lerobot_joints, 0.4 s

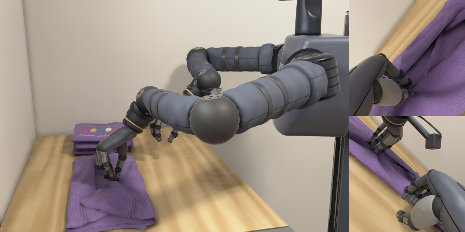R joints 89 21 -98 125 33 -77 85, 458 57 882, 24 9 -97, 85 46 25, 21, tips 15 29 124, 21 65 125, 4 65 125, -13 65 122, -28 68 109. L joints 78 50 -86 109 44 -84 73, 564 244 831, -4 13 -99, -97 -24 1, 0, tips 13 -42 125, 21 -51 126, 5 -51 126, -13 -47 122, -28 -49 109. Torso joints 588. Base. Camera 263 1206 1226, 14 -96 -23, -99 -14 -2
{"right_j1.pos": 88.9, "right_j2.pos": 21.0, "right_j3.pos": -97.7, "right_j4.pos": 124.8, "right_j5.pos": 32.6, "right_j6.pos": -76.9, "right_j7.pos": 84.7, "right_grip.pos": 22, "right_thumb_x.pos": 15.1, "right_thumb_y.pos": 29.0, "right_thumb_z.pos": 124.5, "right_index_x.pos": 21.0, "right_index_y.pos": 65.1, "right_index_z.pos": 125.4, "right_middle_x.pos": 4.4, "right_middle_y.pos": 65.4, "right_middle_z.pos": 124.9, "right_ring_x.pos": -12.7, "right_ring_y.pos": 64.9, "right_ring_z.pos": 121.8, "right_little_x.pos": -27.7, "right_little_y.pos": 67.5, "right_little_z.pos": 108.9, "left_j1.pos": 78.2, "left_j2.pos": 50.0, "left_j3.pos": -86.0, "left_j4.pos": 109.4, "left_j5.pos": 44.2, "left_j6.pos": -84.2, "left_j7.pos": 73.0, "left_grip.pos": 0, "left_thumb_x.pos": 13.4, "left_thumb_y.pos": -41.5, "left_thumb_z.pos": 124.8, "left_index_x.pos": 21.5, "left_index_y.pos": -50.8, "left_index_z.pos": 125.8, "left_middle_x.pos": 4.5, "left_middle_y.pos": -51.5, "left_middle_z.pos": 125.8, "left_ring_x.pos": -12.5, "left_ring_y.pos": -46.5, "left_ring_z.pos": 121.9, "left_little_x.pos": -27.9, "left_little_y.pos": -48.7, "left_little_z.pos": 109.0, "t1.pos": 587.7, "forward.pos": 0.0, "left.pos": 0.0, "turn_left.pos": 0.0}

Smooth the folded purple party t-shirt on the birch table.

{"right_j1.pos": 88.9, "right_j2.pos": 21.0, "right_j3.pos": -97.7, "right_j4.pos": 124.8, "right_j5.pos": 32.6, "right_j6.pos": -76.9, "right_j7.pos": 84.7, "right_grip.pos": 22, "right_thumb_x.pos": 15.2, "right_thumb_y.pos": 28.7, "right_thumb_z.pos": 124.5, "right_index_x.pos": 21.0, "right_index_y.pos": 65.4, "right_index_z.pos": 125.6, "right_middle_x.pos": 4.2, "right_middle_y.pos": 65.9, "right_middle_z.pos": 124.8, "right_ring_x.pos": -12.4, "right_ring_y.pos": 65.3, "right_ring_z.pos": 121.8, "right_little_x.pos": -27.6, "right_little_y.pos": 67.6, "right_little_z.pos": 108.9, "left_j1.pos": 77.8, "left_j2.pos": 49.5, "left_j3.pos": -86.0, "left_j4.pos": 107.4, "left_j5.pos": 44.0, "left_j6.pos": -83.1, "left_j7.pos": 72.1, "left_grip.pos": 1, "left_thumb_x.pos": 19.4, "left_thumb_y.pos": -75.8, "left_thumb_z.pos": 107.4, "left_index_x.pos": 19.0, "left_index_y.pos": -30.6, "left_index_z.pos": 117.0, "left_middle_x.pos": 4.8, "left_middle_y.pos": -42.2, "left_middle_z.pos": 121.0, "left_ring_x.pos": -12.5, "left_ring_y.pos": -47.2, "left_ring_z.pos": 121.8, "left_little_x.pos": -27.6, "left_little_y.pos": -49.4, "left_little_z.pos": 109.0, "t1.pos": 587.7, "forward.pos": 0.0, "left.pos": 0.0, "turn_left.pos": 0.0}
